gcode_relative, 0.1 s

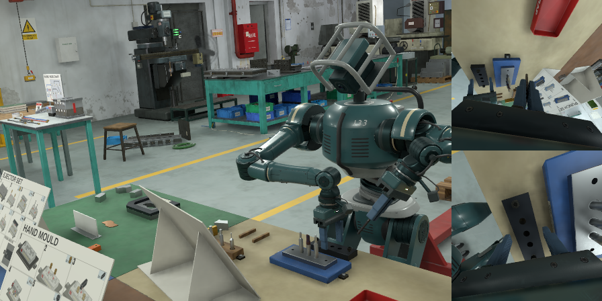R 310 69 37, -1 1 -100, 100 -5 -1, 64. L 423 286 209, 39 -47 -79, 91 5 42, 5. Base. Camera 1513 945 703, -65 -72 -23, -73 68 -9

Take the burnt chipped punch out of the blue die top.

T1 G91 G1 X4.9 Y-0.4 Z12.7 A2.0 B-2.1 C-6.3 S58.9
T2 G91 G1 X0.0 Y0.0 Z0.0 A0.0 B0.0 C0.0 S0.1
